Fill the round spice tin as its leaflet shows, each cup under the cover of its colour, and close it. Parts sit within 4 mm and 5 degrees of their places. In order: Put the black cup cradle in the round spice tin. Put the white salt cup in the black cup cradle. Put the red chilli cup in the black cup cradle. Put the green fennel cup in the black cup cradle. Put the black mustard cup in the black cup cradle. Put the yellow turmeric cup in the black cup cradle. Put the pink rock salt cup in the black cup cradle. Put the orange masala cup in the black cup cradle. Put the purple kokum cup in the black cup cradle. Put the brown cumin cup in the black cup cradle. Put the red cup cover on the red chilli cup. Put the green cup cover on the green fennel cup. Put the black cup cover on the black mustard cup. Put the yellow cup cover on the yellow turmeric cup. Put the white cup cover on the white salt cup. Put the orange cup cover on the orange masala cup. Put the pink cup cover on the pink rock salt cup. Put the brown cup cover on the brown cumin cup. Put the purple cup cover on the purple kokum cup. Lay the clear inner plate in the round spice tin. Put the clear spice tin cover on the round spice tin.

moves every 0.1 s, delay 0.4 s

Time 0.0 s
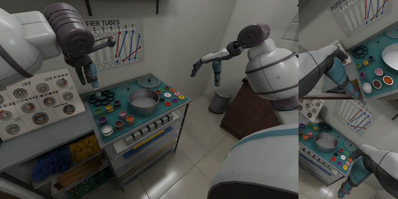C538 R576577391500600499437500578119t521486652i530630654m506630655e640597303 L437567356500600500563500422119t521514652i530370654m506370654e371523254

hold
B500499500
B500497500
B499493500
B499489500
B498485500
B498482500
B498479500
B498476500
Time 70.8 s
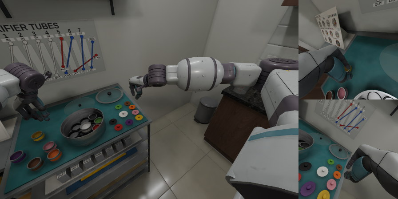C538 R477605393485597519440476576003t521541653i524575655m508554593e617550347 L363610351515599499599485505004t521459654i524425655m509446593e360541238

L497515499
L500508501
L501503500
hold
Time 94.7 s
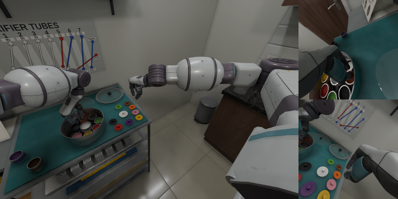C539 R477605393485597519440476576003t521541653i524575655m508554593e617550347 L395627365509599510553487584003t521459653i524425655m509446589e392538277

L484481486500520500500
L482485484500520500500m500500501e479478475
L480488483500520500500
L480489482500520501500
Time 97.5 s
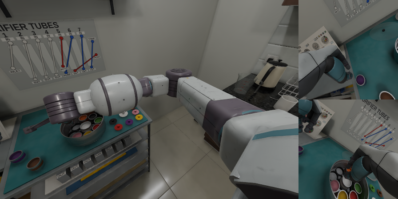C538 R400607342485597519440476576003t521541653i524575655m508554593e532567365 L341605317503600494562493422003t522459653i524425655m508446593e349516190

R453508468e449506476 L479501481501520499500
R453509468e450505473 L478500481501520500500
R454512469e454506472 L478501480501520500500
R455515470e457507470 L478500480501520500500
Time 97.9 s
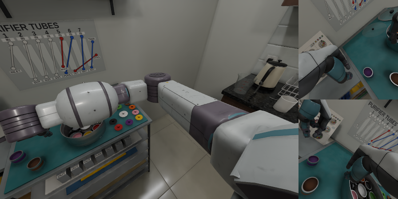C538 R381609330485597519440476576003t521541653i524575655m508554593e508569359 L332605309501600495537495407003t522459653i524425655m508446593e348519178

R463520474t500499500i499501500e465510473 L479501480500520500500
R475524483e478512480 L479501481500520500500
R487522492 L482501484500517499500
R496515498 L488500489500512499500
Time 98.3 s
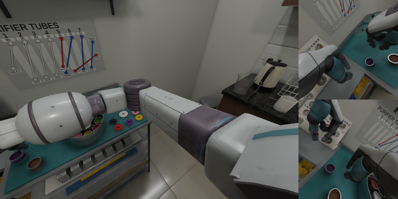C538 R361613317485597519440476576003t521541653i524575655m508554593e487571349 L323605301500600496510496401003t522459653i524425655m508446593e348525170

R500508500 L494500494500507500500
R501504501 L498500497
L499500499500501500500
hold
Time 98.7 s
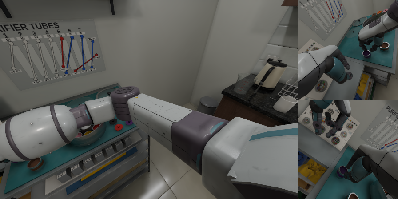C538 R352621310485597519440476576004t521540653i524576655m508554593e477575340 L315605294500600497484497401003t522459653i524425655m508446593e348531167

hold
L500500500
hold
hold
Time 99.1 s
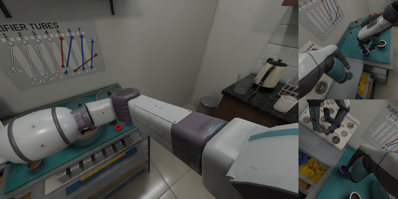C538 R352623310485597519440475576005t521540653i524576656m508554593e477577339 L314605293500600497480497402003t522459653i524425655m508446593e347532167

R501508499
R501516499
R501519499
R500513500e501503499
R500507499
R500502500
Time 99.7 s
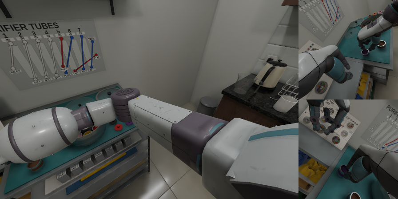C538 R352624310484597519440475576005t521540653i524576656m508554593e477578339 L314605293500600497480497402003t522459653i524425655m508446593e347532167

hold
Rt500502500i500496500
Rt500506500i501493500
Ri501493500
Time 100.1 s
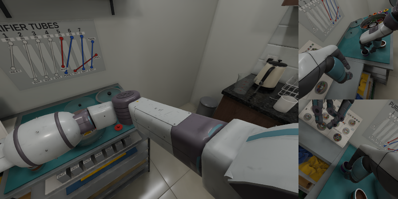C538 R352630310484597519440475576005t521540653i524576656m508554593e477580338 L314605293500600497480497402003t522459653i524425655m508446593e347532167

Rt500505500i501492499
R501498500t500505500i501493499
R502486501500501499500t500501499i501495499
R504472504500502499500t501504498i501495498m500500499
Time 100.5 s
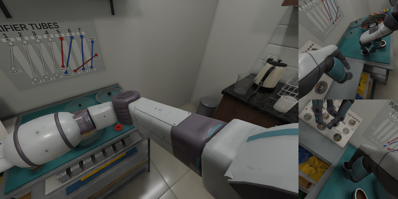C538 R352630310485597519440475576003t521541653i524575656m508554593e477580338 L314605293500600497480497402003t522459653i524425655m508446593e347532167

R511461512500503500500t501508497i501492497m500500496e506481512
R521458521500505500500t501511496i501490496e515479519
R531463531500506500500t501510497m500500496e524482524
R536472536500506500500m500500496e531487525
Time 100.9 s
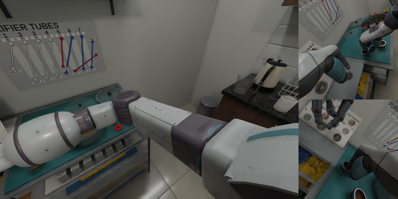C538 R353628310485597519440476577000t521546654i525567656m508554593e477579339 L314605293500600497480497402003t522459653i524425655m508446593e347532167

R539481540500506500500m500500496e537491526
R540485541500505499500m500500496e540492525
R542491541500505499500e542495523
R542492541500506499500m500500496e543495521
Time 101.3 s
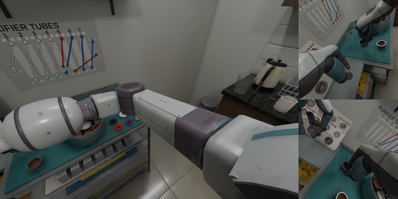C538 R360612318486597520445475580000t521547652i525565655m508554589e483572346 L314605293500600497480497402003t522459653i524425655m508446593e347532167

R541495541500506500500e543496519
R539497540500506500500m500500496e542497516
R532503532500505499500e535500512
R523508523500504499500m500501498e525502507
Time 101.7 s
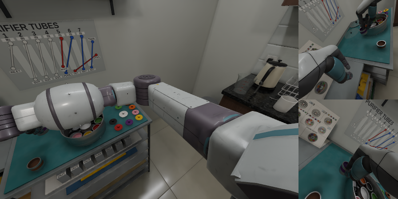C538 R377606334487597521451475584000t521547653i525565655m508554584e499569355 L314605293500600497480497402003t522459653i524425655m508446593e347532167

R513522512500503499500e514510502
R506530506500503500500e506514498
R502529502
R500517501500501500500
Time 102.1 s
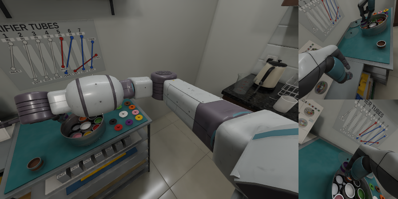C539 R392605350489597522458475587000t521547653i525565655m509554580e516568362 L314605293500600497480497402003t522459653i524425655m508446593e347532167

R500508500
hold
hold
hold
